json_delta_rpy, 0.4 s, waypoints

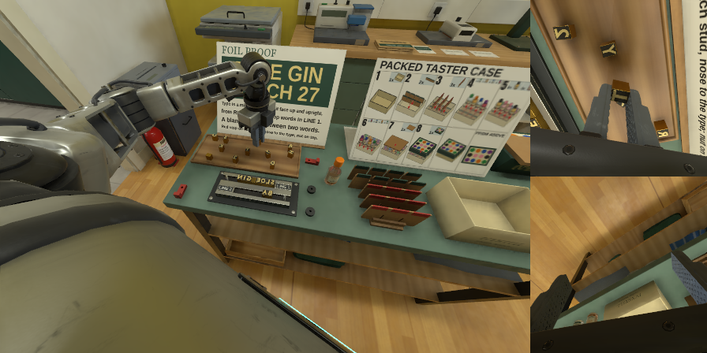R 286 -339 256, 0 0 -100, 0 100 0, 110. L 472 290 74, 1 0 -100, 99 -12 1, 18. Base. Head 31 52. Camera 104 39 452, 53 32 -79, 52 -85 0

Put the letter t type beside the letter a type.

{"right": {"position": {"x": 0.3, "y": 0.3, "z": 0.0}}, "left": {"position": {"x": -49.2, "y": -29.9, "z": -0.1}, "rotation": {"roll": -0.1, "pitch": 0.4, "yaw": -50.6}, "grip": 0.13}, "head": {"pan": -0.1, "tilt": 0.0}}
